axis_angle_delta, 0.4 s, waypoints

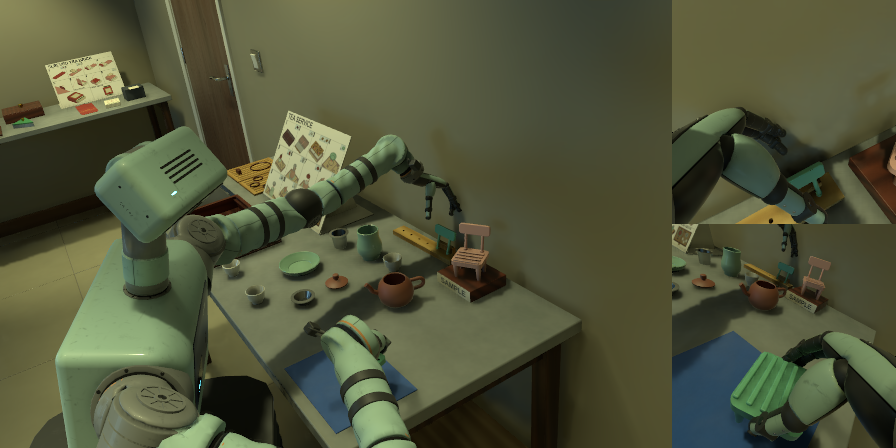R 368 92 72, -28 37 -88, 78 62 1, 65, tips 13 2 105, 17 78 105, 3 79 105. L 649 541 124, 9 -47 -88, -89 -43 14, 73, tips 13 10 103, 18 -85 106, 7 -66 109. Base. Camera 334 -787 802, 3 89 -45, 99 -10 -14

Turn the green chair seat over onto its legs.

right position: 0.5 0.4 -0.3; rotation: -0.60 0.80 -0.03 0.5; gripper: 5.0; thumb: 0.1 2.3 -0.1; index: -0.1 -1.6 0.0; middle: 0.0 -0.7 0.0
left position: 0.6 0.4 -0.6; rotation: -0.78 0.62 0.01 1.7; gripper: 7.9; thumb: 0.0 -0.8 0.1; index: -0.1 0.5 -0.2; middle: -0.8 -3.3 -1.2
base: 0.0 0.0 0.0
